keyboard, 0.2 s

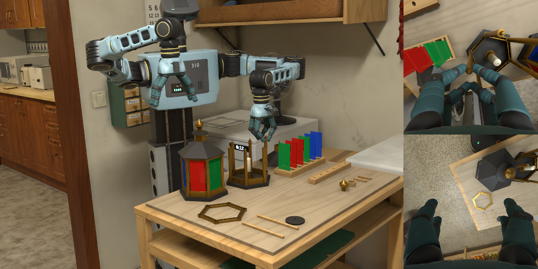R -103 243 1480, 0 100 0, 91 0 42, 112, tips 19 -66 131, 19 66 131, -19 66 131, -19 -66 131. L 205 445 1720, 0 100 0, -88 0 -47, 6, tips 19 9 131, 19 -13 131, -19 -6 130, -19 5 130. Base. Camera 616, -1 24 97, 100 6 0

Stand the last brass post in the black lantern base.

L> f3 w1 x6
